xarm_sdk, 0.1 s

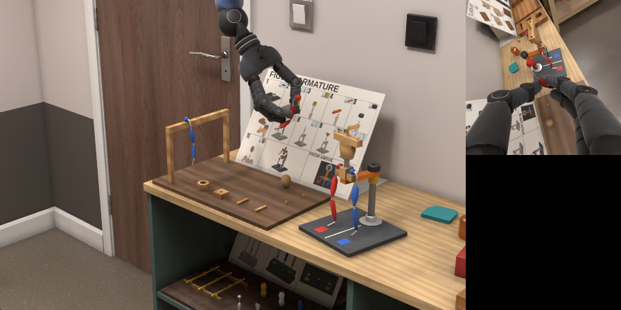R 676 -684 276, -1 -65 -76, -80 46 -38, 10, tips 0 -14 176, 15 12 178, -15 24 179. Base. Camera -822 -1634 825, 75 56 -35, 60 -80 -1
arm.set_servo_cartesian([676.4, -684.0, 275.9, -153.2, -31.9, -134.8])
arm.set_gripper_position(54)
arm.move_thumb(0.0, -14.0, 176.3)
arm.move_index(15.2, 12.1, 177.9)
arm.move_middle(-15.2, 24.1, 179.3)
base.move(0.0, 0.0, 0.0)

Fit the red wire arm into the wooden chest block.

arm.set_servo_cartesian([669.8, -738.5, 274.8, -153.7, -31.7, -136.0])
arm.set_gripper_position(0)
arm.move_thumb(0.0, -10.4, 174.9)
arm.move_index(15.2, 4.6, 175.1)
arm.move_middle(-15.2, 24.0, 180.0)
